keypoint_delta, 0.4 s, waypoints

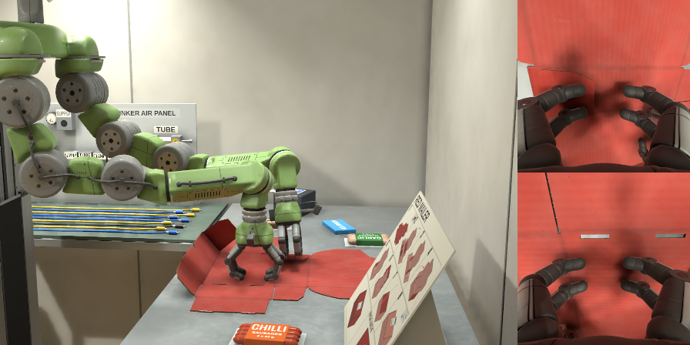R -12 530 1502, 0 100 0, -100 0 9, 47, tips 18 -31 131, 18 32 130, -18 32 130, -18 -32 130. L 85 512 1603, 9 96 -25, -10 -24 -97, 47, tips 18 31 130, 18 -31 131, -18 -31 130, -18 31 131. Base. Camera 531, 0 17 98, 100 1 0

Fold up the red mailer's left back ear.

R497522499495500500504500499t500499501i500497503m500508505r500498501 L490435505498498494498501503t500500500i500500500m500500501r500500500 B500500500
